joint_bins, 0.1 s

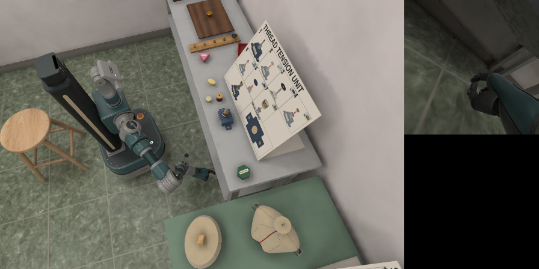R joints 63 76 -131 109 -19 -59 130, 357 -423 54, 13 -21 -97, 89 -40 21, 0, tips 32 78 95, 29 110 121, 5 40 64, -10 38 58, -22 37 55. Torso joints 56. Base. Camera 190 -891 1690, 16 42 -89, 90 -44 -5

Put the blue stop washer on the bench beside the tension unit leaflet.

126 126 129 127 125 128 132 0 128 128 128 128 128 128 128 128 128 128 128 128 128 128 128 128 128 128 128
